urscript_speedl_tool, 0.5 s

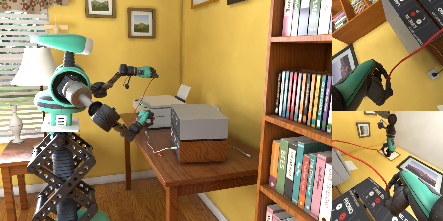R -71 413 1646, 75 23 62, -7 -91 41, 2, tips 18 34 107, 18 56 108, 7 45 63, -10 42 56, -22 41 51. L -63 189 1888, 70 15 70, -71 0 71, 2, tips 17 -34 107, 19 -56 108, 6 -45 63, -10 -43 56, -22 -42 51. Base. Camera 1380, 0 22 98, 100 0 0

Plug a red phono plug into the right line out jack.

speedl(in_tool([-0.093, -0.023, -0.021, 0.16, 0.25, -0.62]), a=5) # right
rq_move(255) # right
set_thumb([0.000, 0.000, 0.000]) # right
set_index([0.000, 0.000, 0.000]) # right
set_middle([0.000, 0.000, 0.000]) # right
set_ring([0.000, 0.000, 0.000]) # right
set_little([0.000, 0.000, 0.000]) # right
speedl(in_tool([0.229, -0.015, 0.023, 0.29, 0.62, -0.01]), a=5) # left
rq_move(255) # left
set_thumb([0.000, 0.000, 0.000]) # left
set_index([0.000, 0.000, 0.000]) # left
set_middle([0.000, 0.000, 0.000]) # left
set_ring([0.000, 0.000, 0.000]) # left
set_little([0.000, 0.000, 0.000]) # left
set_base([0.000, 0.000, 0.000])
